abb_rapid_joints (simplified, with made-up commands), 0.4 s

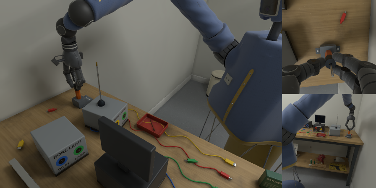R joints 134 4 -146 78 -51 50 -149, 916 -85 125, 3 -5 -100, 62 -78 6, 11, tips 0 -18 176, 15 16 177, -15 15 178. Torso joints 467. Base. Camera 715 666 552, -13 -83 -55, -99 13 3
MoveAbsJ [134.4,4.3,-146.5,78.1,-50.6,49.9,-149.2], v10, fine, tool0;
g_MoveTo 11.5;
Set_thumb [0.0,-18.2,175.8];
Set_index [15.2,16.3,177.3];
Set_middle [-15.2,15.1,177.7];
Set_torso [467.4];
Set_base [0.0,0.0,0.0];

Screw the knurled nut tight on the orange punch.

MoveAbsJ [129.6,5.2,-139.2,71.7,-65.7,49.3,-110.9], v80, fine, tool0;
g_MoveTo 0.0;
Set_thumb [0.0,-8.9,171.7];
Set_index [15.2,8.2,174.3];
Set_middle [-15.2,7.2,174.7];
Set_base [0.0,0.1,0.0];
